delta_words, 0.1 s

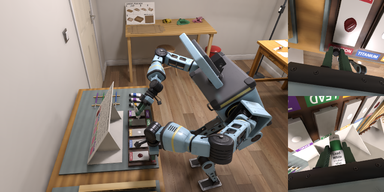R -51 864 907, -59 58 -56, 37 -42 -83, 33. L 38 924 620, 1 100 0, -7 0 100, 17. Base. Camera 972, -1 63 78, 100 1 0

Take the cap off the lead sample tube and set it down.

R up 1 close 2 L down 7 close 3
